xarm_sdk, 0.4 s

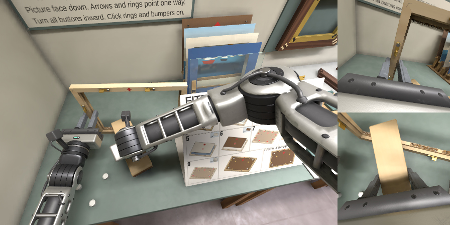R 358 157 37, 37 24 -90, 57 -82 2, 71. L 427 305 124, 99 11 1, 11 -99 0, 21. Base. Head 5 50. Camera 116 6 532, 64 6 -76, 9 -100 0
right.set_servo_cartesian([357.5, 157.5, 37.0, 179.0, -26.2, 35.3])
right.set_gripper_position(552)
left.set_servo_cartesian([427.5, 304.8, 123.7, 8.3, -89.2, 178.0])
left.set_gripper_position(165)
base.move(0.0, 0.0, 0.0)
head.move(5.0, 49.9)

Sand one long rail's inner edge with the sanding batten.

right.set_servo_cartesian([371.0, 166.7, 36.5, 179.0, -25.6, 35.2])
right.set_gripper_position(474)
left.set_servo_cartesian([427.7, 304.7, 122.0, 30.9, -89.4, 155.3])
left.set_gripper_position(0)
base.move(-0.1, 0.0, 0.0)
